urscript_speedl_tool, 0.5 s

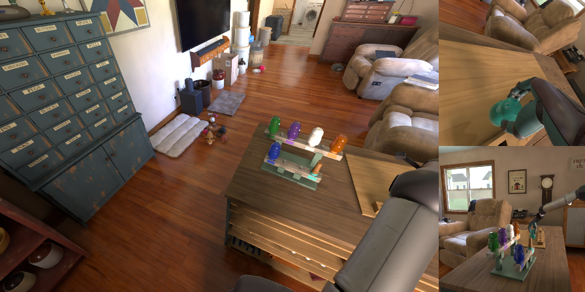R 785 634 396, 0 100 0, 91 0 42, 41, tips 15 20 124, 23 75 125, 6 76 125, -10 42 56, -22 41 51. Base. Camera 735, 0 69 72, 100 0 0

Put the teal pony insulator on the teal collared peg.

speedl(in_tool([0.139, -0.133, -0.090, 0.01, 0.00, -0.71]), a=5)
rq_move(189)
set_thumb([0.001, 0.015, -0.008])
set_index([0.000, -0.008, -0.004])
set_middle([0.000, -0.008, -0.005])
set_ring([-0.002, 0.001, 0.000])
set_little([0.000, 0.000, 0.000])
set_base([0.000, 0.000, 0.000])
